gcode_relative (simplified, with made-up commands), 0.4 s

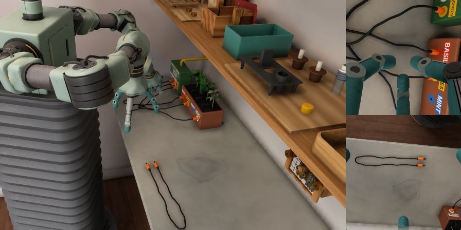R 386 -122 1150, 0 0 -100, 0 100 0, 142, tips 0 -82 147, 71 41 147, -71 41 147. L 387 456 925, 23 53 -82, 33 74 58, 23, tips 0 19 146, 17 -10 147, -17 -10 147. Base. Camera 582 -1016 1765, -6 83 -56, 99 12 7

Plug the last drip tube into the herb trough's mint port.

T2 G91 G1 X4.0 Y-41.4 Z-0.6 A2.9 B-1.0 C15.2 S23.0
